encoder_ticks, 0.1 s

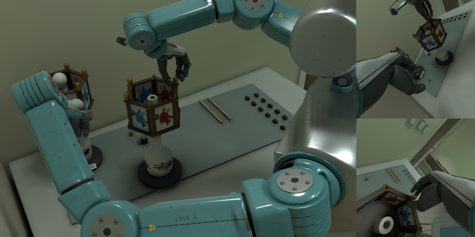R joints 127 -6 -127 55 119 -115 148, 525 -119 347, -3 -5 -100, -28 -96 5, 24, tips 15 27 125, 24 66 125, 6 67 126. L joints 84 36 -40 77 84 -93 -26, 579 220 355, 0 0 -100, -50 87 0, 34, tips 15 -22 124, 24 -71 125, 7 -71 125. Torso joints 295. Base. Camera 2 682 927, 43 -67 -60, -86 -51 -5
3497,1985,598,2670,3397,738,3737,24,15,27,125,24,66,125,6,67,126,3006,2457,1589,2919,3008,986,1752,34,15,-22,124,24,-71,125,7,-71,125,295,0,0,2048

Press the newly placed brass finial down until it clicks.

3498,1985,598,2668,3397,736,3736,25,15,27,125,24,67,125,7,66,126,3006,2457,1589,2919,3008,986,1752,34,16,-22,124,24,-71,125,7,-71,125,295,0,0,2048
